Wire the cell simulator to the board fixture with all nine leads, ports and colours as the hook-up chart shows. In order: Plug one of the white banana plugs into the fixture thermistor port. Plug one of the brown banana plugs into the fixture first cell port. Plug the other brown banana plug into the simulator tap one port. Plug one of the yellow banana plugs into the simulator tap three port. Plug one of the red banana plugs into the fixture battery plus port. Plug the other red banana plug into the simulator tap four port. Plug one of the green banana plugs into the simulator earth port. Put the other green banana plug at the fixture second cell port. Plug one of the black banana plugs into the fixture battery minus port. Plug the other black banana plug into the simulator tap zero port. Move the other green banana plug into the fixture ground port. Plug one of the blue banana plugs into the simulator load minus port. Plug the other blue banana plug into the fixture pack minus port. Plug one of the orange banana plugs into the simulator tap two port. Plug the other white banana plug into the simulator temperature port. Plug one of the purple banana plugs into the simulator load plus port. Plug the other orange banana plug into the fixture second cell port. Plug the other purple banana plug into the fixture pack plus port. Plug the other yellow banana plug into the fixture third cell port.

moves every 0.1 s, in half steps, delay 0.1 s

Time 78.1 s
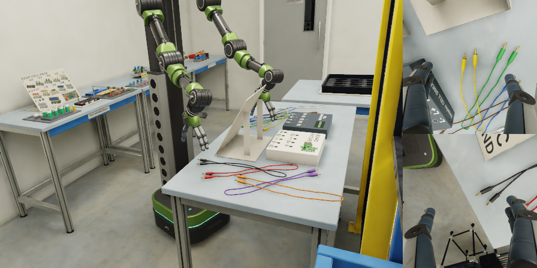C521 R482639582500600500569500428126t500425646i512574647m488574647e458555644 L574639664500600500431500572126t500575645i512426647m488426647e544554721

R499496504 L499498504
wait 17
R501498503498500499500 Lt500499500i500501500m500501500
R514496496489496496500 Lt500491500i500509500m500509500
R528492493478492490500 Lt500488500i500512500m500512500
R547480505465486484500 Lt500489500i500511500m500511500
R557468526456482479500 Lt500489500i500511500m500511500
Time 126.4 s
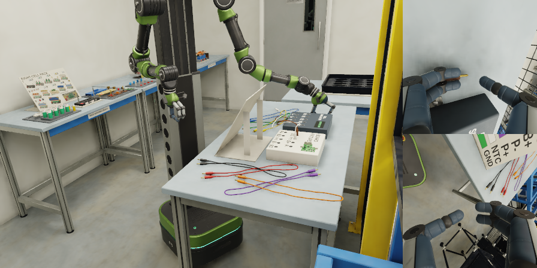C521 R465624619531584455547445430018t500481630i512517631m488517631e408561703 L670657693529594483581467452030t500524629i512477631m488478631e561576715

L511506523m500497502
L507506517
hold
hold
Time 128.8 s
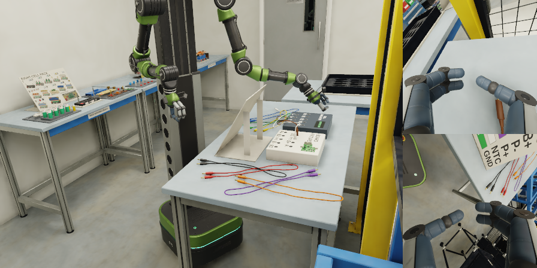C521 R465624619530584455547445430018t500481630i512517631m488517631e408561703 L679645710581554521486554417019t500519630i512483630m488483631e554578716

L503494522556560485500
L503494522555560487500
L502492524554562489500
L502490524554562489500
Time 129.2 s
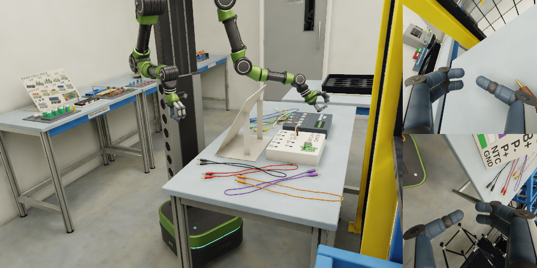C521 R465624619530584455547445430018t500481630i512517631m488517631e408561703 L680644714591542506467579448019t500519630i512483630m488483631e554578718

L499488523554564491500
L495488521554564491500
L489488515553564493500
L483490507554562495500
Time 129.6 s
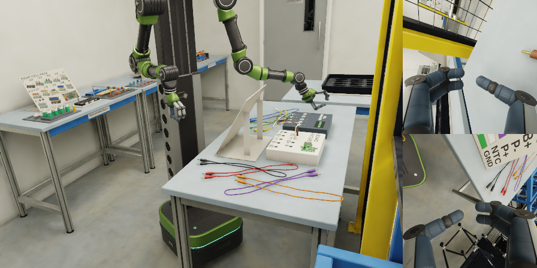C521 R465624619530584455547445430018t500481630i512517631m488517631e408561703 L680642717591538483460591491019t500519630i512483630m488483631e555578720

L482492498554562497500
L481494494553564499500
L482496490554564502500
L483496488554564502500
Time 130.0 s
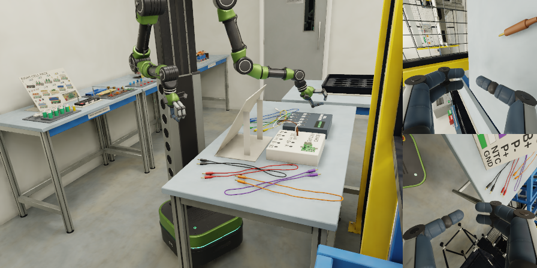C521 R465624619530584455547445430018t500481630i512517631m488517631e408561703 L677641717581546463466588535019t500519630i512483630m488483631e555578720

L484496484554564503500
L482496483552564507500
L483496482554562510500
L486498480553562512500
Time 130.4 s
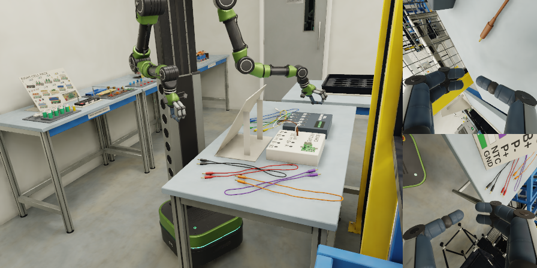C521 R465624619530584455547445430018t500481630i512517631m488517631e408561703 L674641714563562453485569570019t500519630i512483630m488483631e557577720

L484500478554562514500
L484500478554562516500
L483500475556560517500
L484502473555560519500
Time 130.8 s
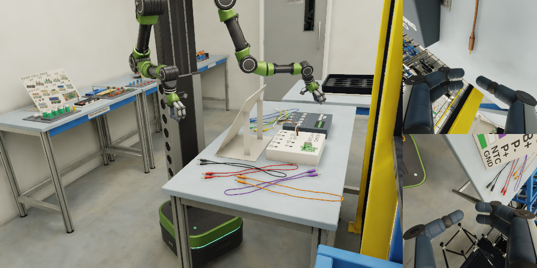C521 R465624619530584455547445430018t500481630i512517631m488517631e408561703 L671642710539581457511543590019t500519630i512483630m488483631e561576718

L482504471556558521500
L483506469555556525500
L481510468550550526500
L482514471544542521500
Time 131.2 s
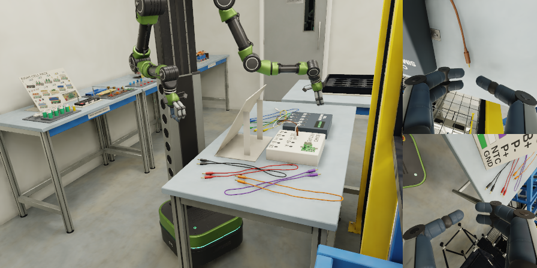C521 R465624619530584455547445430018t500481630i512517631m488517631e408561703 L667643706515596477539515591019t500519630i512483630m488483631e566574714

L485520476533530515500
L487524481520518511500
L491518489509508505500
hold
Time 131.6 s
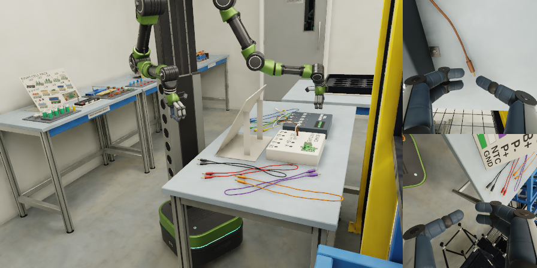C521 R465624619530584455547446430018t500481630i512517631m488517631e408561703 L665647702503600494553504584019t500519630i512483630m488483631e571572709

hold
hold
L497498501500500500500
L497500501500498500500
L497508501500480500500
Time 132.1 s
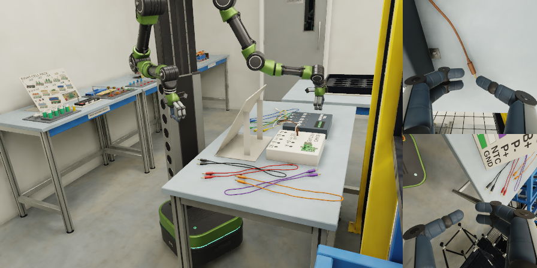C521 R465624619530584455547445430018t500481630i512517631m488517631e408561703 L665648702502600494554503584019t500519630i512483630m488483631e572571708

L497518501500462500500
L499526502500450500500
L499530504500450500500
L499534504500452500500
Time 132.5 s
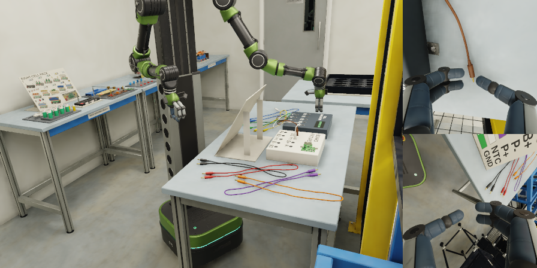C521 R465624619530584455547445430018t500481630i512517631m488517631e408561703 L665652702503600495535504594019t500519630i512483630m488483631e575569707

L497538503500456500500
L497534501500470500500
L496528501
L496522501
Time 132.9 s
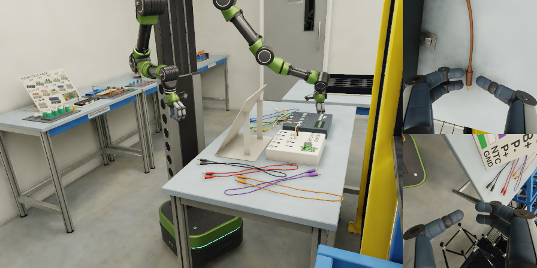C521 R465624619530584455547445430018t500481630i512517631m488517631e408561703 L665658703504600496512504599019t500519630i512483630m488483631e584564705

L497518501
L497510501
hold
hold
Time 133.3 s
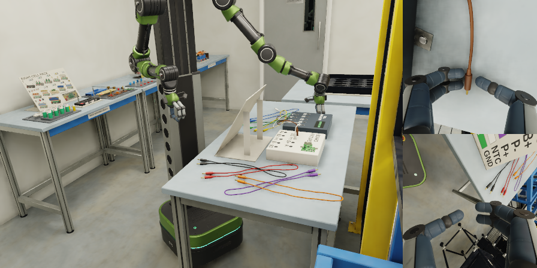C521 R465624619531584455547445430018t500481630i512517631m488517631e408561703 L665660703505600496511503599018t500517628i512483630m488483631e587561704

hold
Lt500497502i500505500m500505500
hold
Li500505500m500505500
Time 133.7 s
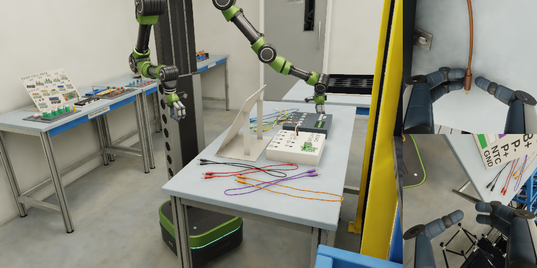C521 R465624619531584455547445430018t500481630i512517631m488517631e408561703 L665660703505600496511503599014t500516628i512485631m488485631e587561704

Lt500497502i500505500m500505500
Lt500497502i500505500m500505500
Lt500502501i500500499m500502500
Lt500499499i500502498m500502498
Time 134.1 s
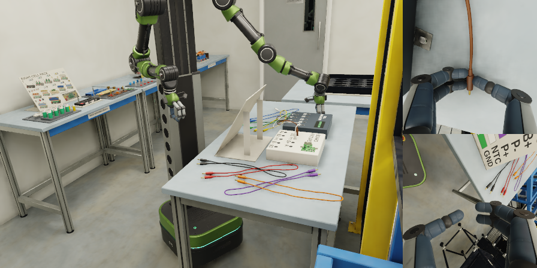C521 R465624619531584455547445430018t500481630i512517631m488517631e408561703 L665660703505600496511503599007t500513629i512489631m488489631e587561704

Lt500495497i500505497m500504497
Lt500493496i500507497m500506496
hold
Lt500494498
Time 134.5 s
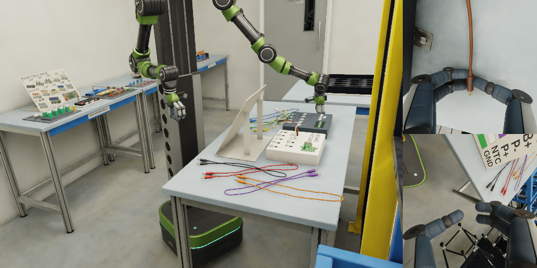C521 R465624619530584455547445430018t500481630i512517631m488517631e408562703 L665661703505600496511503599005t500512627i512490630m488490630e587561704

L496504501
Li500505498
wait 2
L501488504498498499500
L504468508492494499500
L514448515475480498500
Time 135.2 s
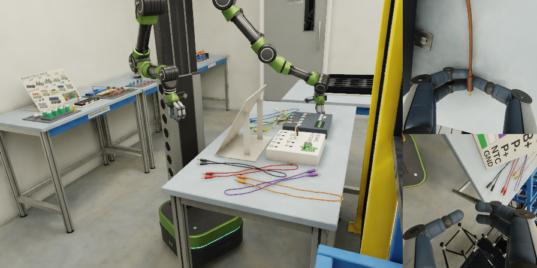C521 R465624619530584455547445430018t500481630i512517631m488517631e408562703 L665661703505600496511504599005t500512627i512489630m488490630e587562704

L518440521457468496500t500497499i500504498m500504498
L523440527444456496500t500496498i500505498
L522446529438452496500t500495498m500505498
L523452527434450495500t500494497i500506497
